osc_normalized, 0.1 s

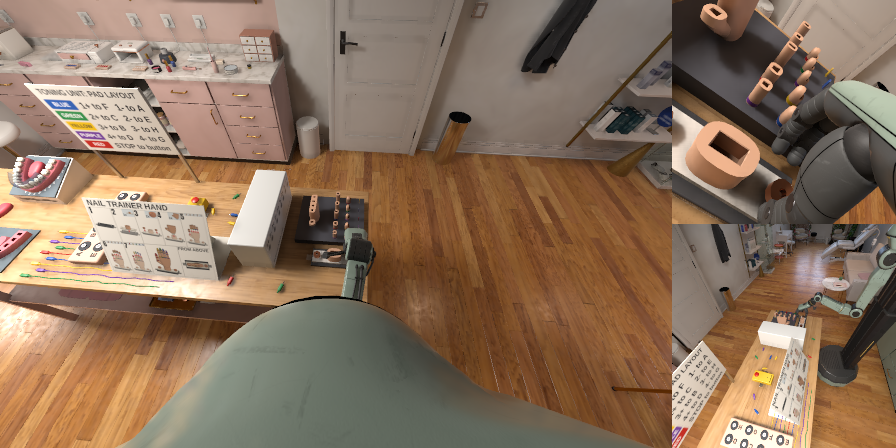R 544 -109 891, 1 0 -100, 98 -18 1, 50, tips 17 16 149, 31 86 150, 7 86 150, -14 48 79. Base. Head -6 55. Camera 100 -7 1722, 57 -6 -82, -10 -99 0

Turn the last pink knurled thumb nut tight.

[0.035, 0.000, -0.001, 0.000, 0.000, 0.000, 0.22, 0.003, 0.012, 0.000, 0.000, 0.000, 0.000, 0.008, 0.001, -0.002, 0.000, 0.000, 0.000, 0.000, 0.000, 0.000, 0.000, 0.000]
